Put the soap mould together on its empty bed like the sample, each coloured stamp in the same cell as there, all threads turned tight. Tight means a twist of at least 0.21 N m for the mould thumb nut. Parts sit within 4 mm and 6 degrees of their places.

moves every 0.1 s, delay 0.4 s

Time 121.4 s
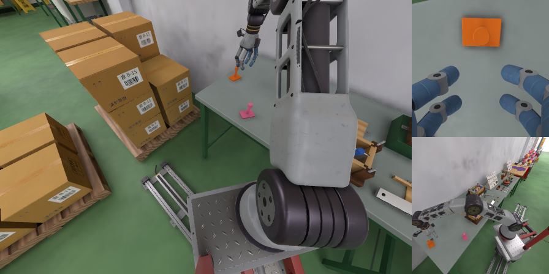C557 R551606442500600499582501557044t519470647i518530647m482530647r482470647e547518351

hold
hold
R501506500t500502500i500498500m500498500r500502500
R501513500t500506500i500495500m500495500r500505500
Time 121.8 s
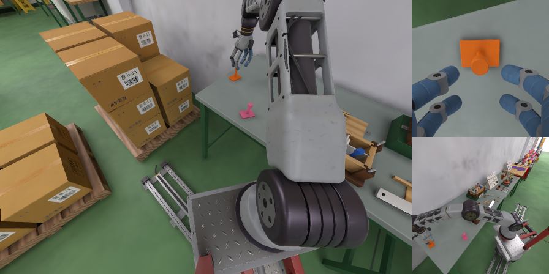C557 R548609445500600499583500555044t519470647i518530647m482530647r482470647e546523354

R500517500t500509500i500491500m500491500r500509500
R500515500t500511500i500489500m500489500r500511500
R500509500t500511500i500488500m500488500r500512500
R500503500t500506500i500495500m500495500r500505500
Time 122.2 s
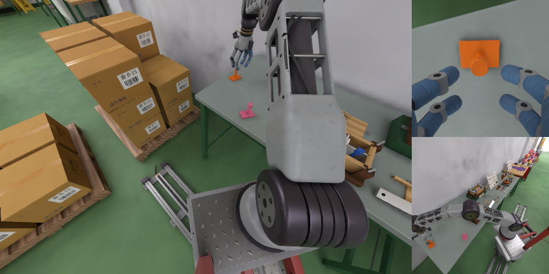C557 R549611446500600500583500555043t519471647i518530647m482529647r482471647e546523354

Rt500505500i500494500m500495500r500505500
Rt500503498i500495498m500497499r500502499
Rt500507497i500490496m500492497r500507497
Rt500510496i500485494m500489495r500511495
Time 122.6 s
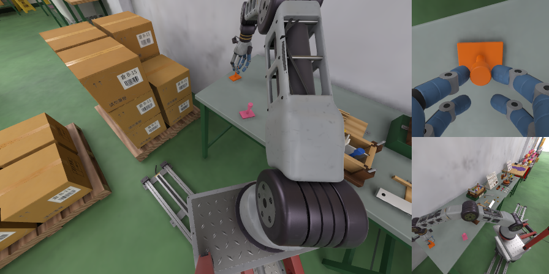C557 R549616445500600499583500555020t519483647i518519647m482517647r482483647e546525355

R500499500m500490496r500511496
R501494498t500511496m500493497
R503487495500502500500
R509479486500505500500i500485495
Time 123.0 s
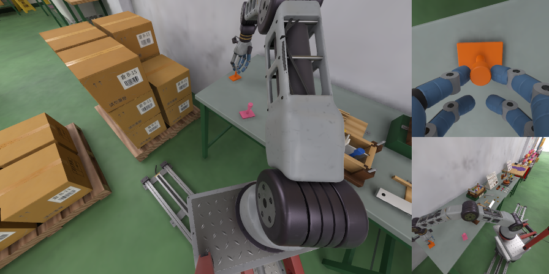C557 R549616445500600499583500555018t519484647i518517647m482510644r482489644e546525355

R514474475500507500500
R520472463500511500500
R524475455500514500500
R528478451500515500500
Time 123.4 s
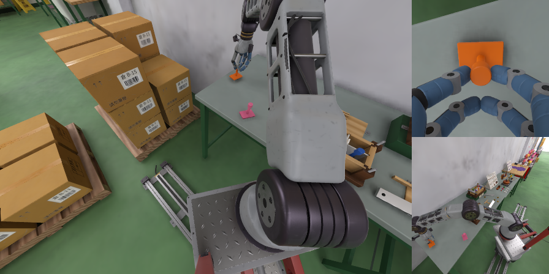C557 R550612444500600499584500554017t519485647i518517647m482507643r482494643e547523354

R528482450499515500500
R528485450499515500500
R528486450499515500500
R528488449500515500500
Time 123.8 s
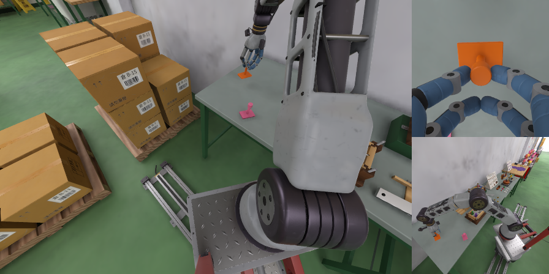C557 R561600424500600500594500535017t519485647i518517647m482507643r482494643e552500337

R528489448500515500500
R528490448499516500500
R528491449499516500500
R529492449499516500500
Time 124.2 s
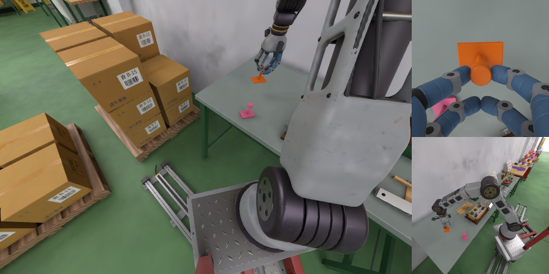C557 R571594405500600500599500516017t519485647i518517647m482507643r482494643e555489325

R529492448499516500500
R529494448499515500500
R528495448500515499500
R529496449499516499500
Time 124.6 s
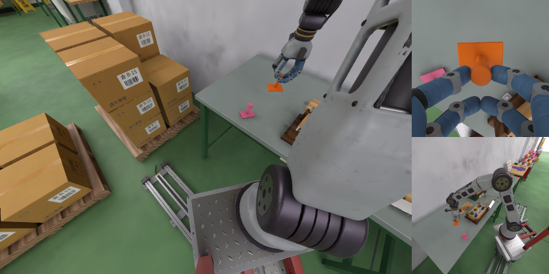C557 R585590379499600500599501489017t519485647i518517647m482507643r482494643e559476304

R529496448499516500500
R529498448499516500500
R528499448500516499500
R529502449499515499500
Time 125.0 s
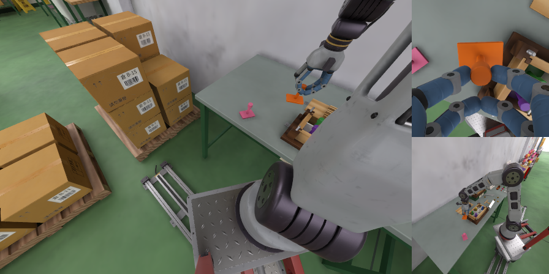C557 R596588359500600500595500469017t519485647i518517647m482507643r482494643e560472292

R528504449499515500500
R525508455499513500500
R521510463500511499500
R514512476499507499500
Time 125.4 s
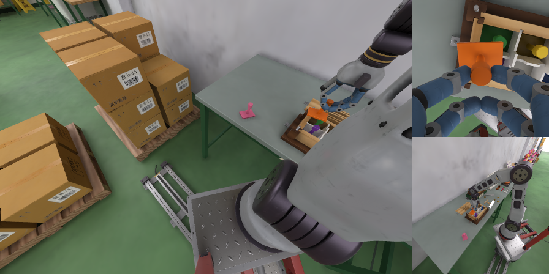C557 R609587337500600500585500447017t519485647i518517647m482507643r482494643e559469279

R507511488499504500500
R502507496
hold
hold
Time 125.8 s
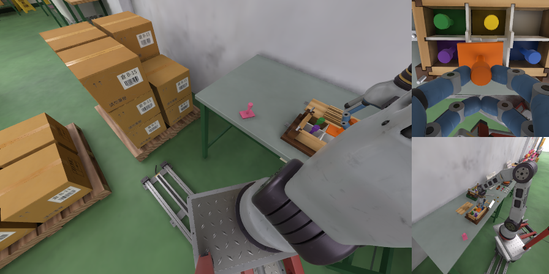C557 R619591318500600500573500431017t519485647i518517647m482507643r482494643e561468273

hold
hold
R500502501
R500505500
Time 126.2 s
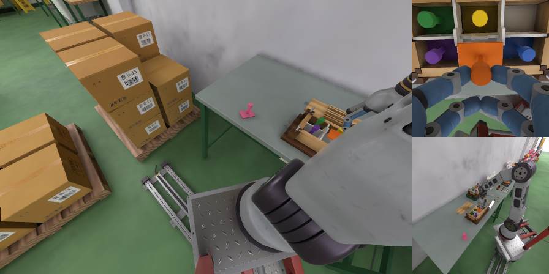C557 R620593317499600500572500430017t519485647i518517647m482507643r482494643e563468274

R500506500
R500505500
R500505500
R500507500
R501513500
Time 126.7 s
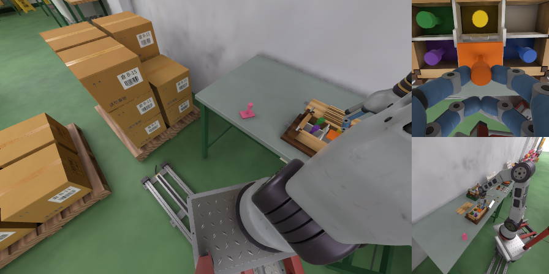C557 R620594317499600499572500430017t519485647i518517647m482507643r482494643e563468274

R500519500
R500521500
R500520500
R500518500
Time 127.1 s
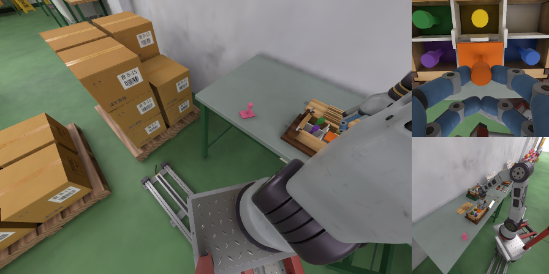C557 R620598317499600499572500430017t519485647i518517647m482507643r482494643e566469276

R500515500
R500512500
R500508500
R500504500
